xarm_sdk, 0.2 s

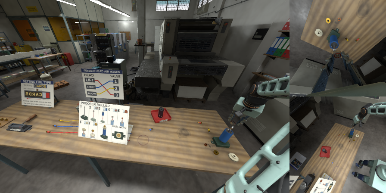R 497 -383 255, 27 -21 -94, 65 76 1, 30. Base. Camera 7 144 730, 82 9 -56, 11 -99 0
arm.set_servo_cartesian([496.9, -383.1, 254.6, 179.2, 19.9, 139.0])
arm.set_gripper_position(185)
base.move(0.0, 0.0, 0.0)

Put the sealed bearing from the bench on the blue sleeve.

arm.set_servo_cartesian([492.0, -392.7, 254.5, 179.6, 20.2, 139.0])
arm.set_gripper_position(0)
base.move(0.0, 0.1, 0.0)
